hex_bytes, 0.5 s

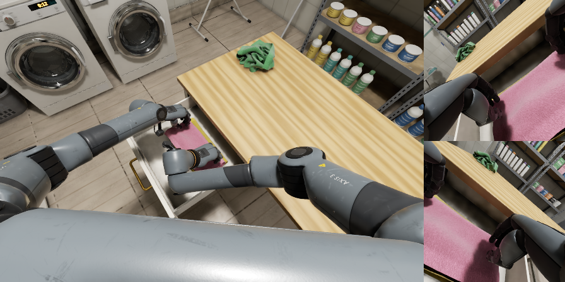R -17 740 316, 8 99 7, 82 -10 57, 17, tips 17 30 123, 25 63 125, 6 63 124, -14 64 121. L -128 745 479, 8 99 6, -81 10 -58, 13, tips 16 -32 124, 25 -62 125, 6 -61 125, -14 -61 121. Base. Head 5 62. Camera 1482, 0 88 47, 100 0 0

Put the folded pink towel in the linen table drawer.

8007607A487F7F87FFAA77FF7838008088728008008888007ED88980180289279B7887FF81AB637FF8868008127827FC80077B8007EC7777FC800800800800800
